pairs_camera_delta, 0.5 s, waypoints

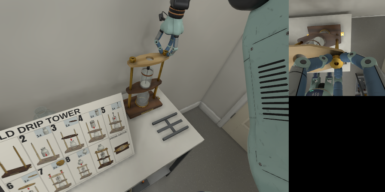R 98 -204 649, -14 68 72, 99 13 7, 21, tips 0 -19 145, 17 6 145, -14 12 145. Base. Camera 657, 13 -68 -72

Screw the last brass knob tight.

position x=+1 y=-7 z=-8 rotation rx=+0.0 ry=+0.3 rz=+0.3 grip=+30 thumb thumb_x=+0 thumb_y=-18 thumb_z=+1 index index_x=+15 index_y=+11 index_z=+1 middle middle_x=-17 middle_y=+8 middle_z=+1 | base forward=+0 left=+0 turn_left=+0.0
